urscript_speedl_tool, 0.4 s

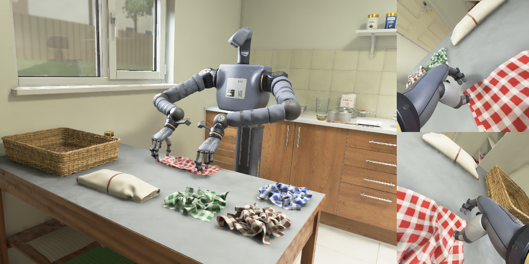R -162 423 1428, -1 100 0, -71 -1 -71, 53, tips 15 13 125, 23 81 126, 6 81 126, -10 40 66, -22 39 60. L 41 423 1261, -1 100 -1, 57 1 82, 32, tips 16 -25 124, 23 -73 125, 6 -73 125, -10 -40 65, -21 -39 59. Base. Camera 463, 1 21 98, 100 -4 0

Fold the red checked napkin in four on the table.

speedl(in_tool([0.002, -0.003, 0.035, 0.00, 0.00, -0.02]), a=5) # right
rq_move(115) # right
set_thumb([0.000, 0.000, 0.000]) # right
set_index([0.000, 0.000, 0.000]) # right
set_middle([0.000, 0.000, 0.000]) # right
set_ring([0.000, 0.000, 0.000]) # right
set_little([0.000, 0.000, 0.000]) # right
speedl(in_tool([0.006, 0.000, 0.038, -0.01, -0.02, 0.00]), a=5) # left
rq_move(156) # left
set_thumb([-0.003, 0.007, -0.001]) # left
set_index([0.000, 0.003, 0.003]) # left
set_middle([0.000, 0.003, 0.003]) # left
set_ring([0.002, 0.000, 0.001]) # left
set_little([-0.002, 0.000, 0.001]) # left
set_base([0.000, 0.000, 0.000])
